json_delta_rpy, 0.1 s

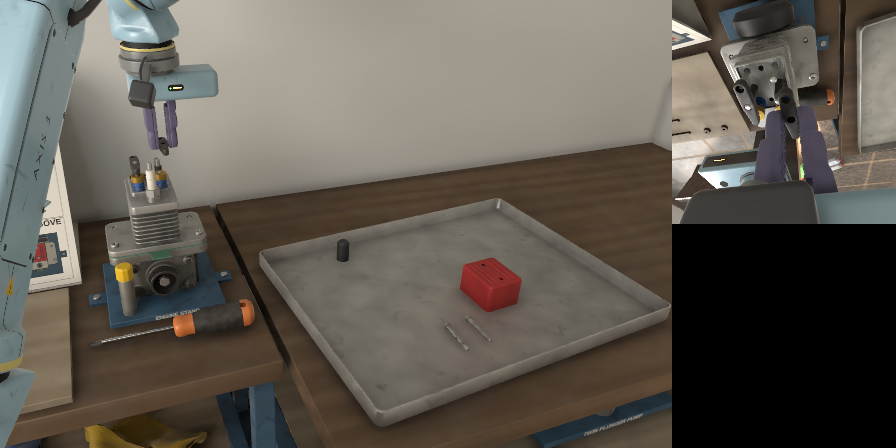R 574 -211 218, 0 0 -100, 1 -100 0, 11. Base. Camera -201 -146 507, 81 -33 -48, -36 -93 3

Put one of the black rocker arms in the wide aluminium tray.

{"arm": {"position": {"x": -5.1, "y": -20.5, "z": -6.6}, "rotation": {"roll": -0.1, "pitch": 0.0, "yaw": 0.3}, "grip": 0.11}}
